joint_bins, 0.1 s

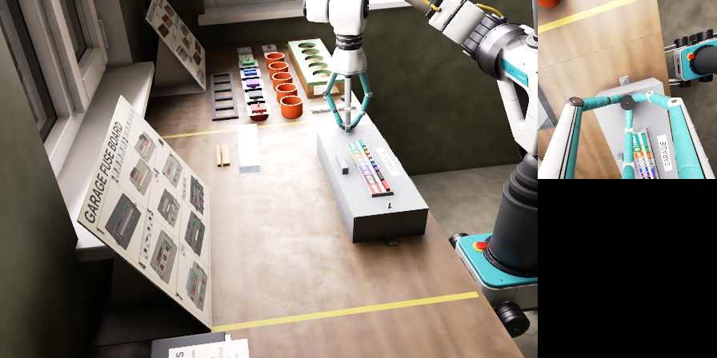R joints 143 32 -112 102 -62 83 107, 535 -50 82, 0 1 -100, -71 71 1, 20, tips 0 -16 198, 15 8 199, -12 11 199. Torso joints 132. Base. Camera 818 1018 666, -6 -83 -56, -99 11 -6

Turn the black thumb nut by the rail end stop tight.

131 128 125 129 129 125 146 79 128 132 125 123 125 124 133 126 123 128 128 128 128
